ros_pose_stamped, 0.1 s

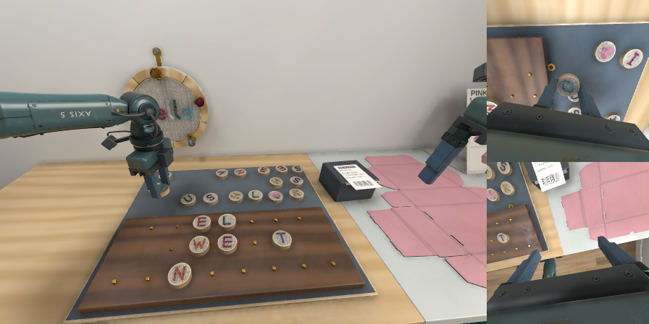R 352 -382 229, 13 -1 -99, -1 -100 1, 110. L 534 180 84, -1 1 -100, 97 -24 -1, 40. Base. Camera 119 -7 413, 85 -6 -53, -7 -100 0
right_pose: {position: {x: 0.3524, y: -0.3824, z: 0.2288}, orientation: {x: 0.998, y: -0.002, z: 0.067, w: 0.006}}
right_gripper: {position: 0.1100}
left_pose: {position: {x: 0.5341, y: 0.1803, z: 0.0836}, orientation: {x: -0.787, y: -0.617, z: 0.002, w: 0.006}}
left_gripper: {position: 0.0405}
base: {forward: 0.0000, left: 0.0000, turn_left: 0.000}

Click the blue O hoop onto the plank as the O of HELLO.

left_pose: {position: {x: 0.5234, y: 0.1392, z: 0.0839}, orientation: {x: -0.866, y: -0.500, z: 0.003, w: 0.004}}
left_gripper: {position: 0.0296}
base: {forward: -0.0002, left: 0.0000, turn_left: 0.000}
